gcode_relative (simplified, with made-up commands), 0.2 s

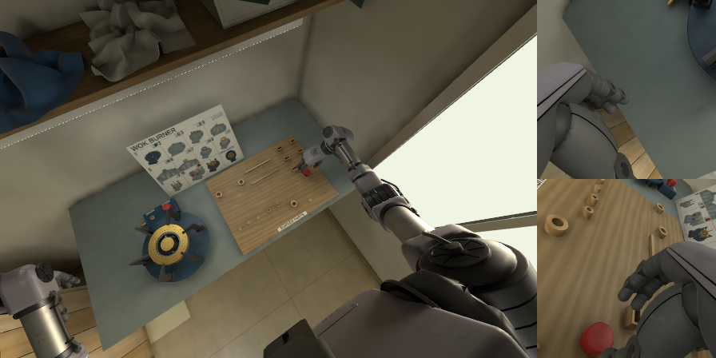R 438 -401 83, 0 1 -100, 26 97 1, 49, tips 15 15 124, 23 79 125, 5 79 125, -11 40 66, -27 38 59. L 410 524 292, -54 21 -81, -84 -14 52, 96, tips 15 12 123, 26 -105 124, 5 -106 125, -16 -106 122, -40 -102 103. Base. Camera 208 -29 943, 31 -19 -93, -53 -85 0

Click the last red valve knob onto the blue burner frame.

T1 G91 G1 X-0.7 Y0.8 Z-10.2 A0.0 B0.0 C0.0 S49.1
M100 (base) 0.0 -0.3 0.0
